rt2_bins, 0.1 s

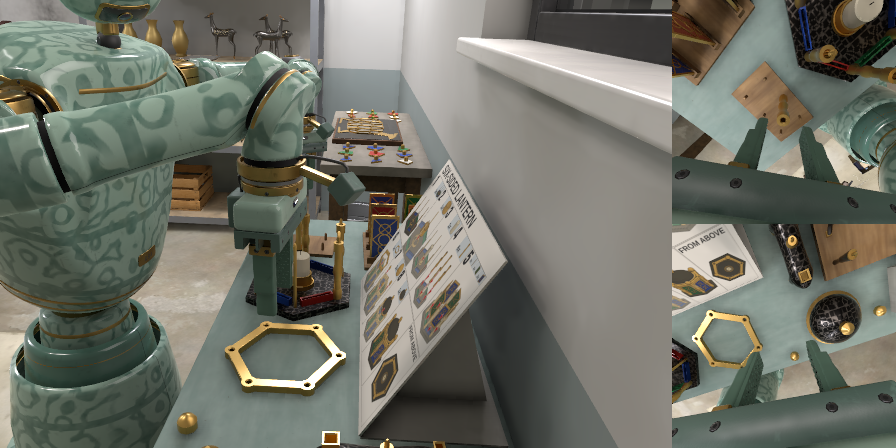R 539 -333 222, 1 0 -100, 3 -100 0, 52. L 405 218 161, 0 0 -100, -74 -67 0, 38. Base. Camera 709 -823 516, -19 91 -38, 98 22 3

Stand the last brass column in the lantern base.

0 128 128 128 128 128 128 134 128 128 128 127 127 127 166 128 128 128
